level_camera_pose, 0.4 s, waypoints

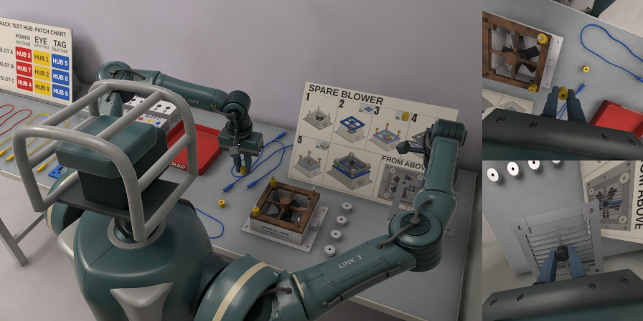R 398 823 746, 0 100 1, 43 -1 90, 22. L -52 825 901, 1 100 0, -93 1 36, 17. Base. Camera 968, -5 66 75, 100 7 0
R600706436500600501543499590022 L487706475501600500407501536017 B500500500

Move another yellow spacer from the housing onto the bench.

R599706436500600501543499590014 L464714481500600500407500536011
